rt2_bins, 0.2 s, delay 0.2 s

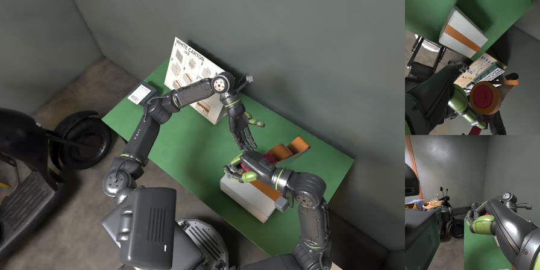R 298 -40 564, -53 52 -67, 27 85 44, 0, tips 36 66 102, 21 42 64, 5 40 64, -10 37 61, -22 34 59. L 486 -7 471, -15 -99 0, 10 -2 99, 96, tips 15 28 114, 21 -121 114, 4 -122 115, -12 -122 112, -28 -117 93. Base. Camera 100 -214 1311, 27 37 -89, 72 -69 -7

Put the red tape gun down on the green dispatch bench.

0 128 128 128 128 128 128 255 128 128 128 128 128 128 128 128 128 128 128 128 128 128 128 123 113 130 125 131 128 0 128 127 128 128 129 128 128 129 128 128 130 129 127 129 129 128 128 128
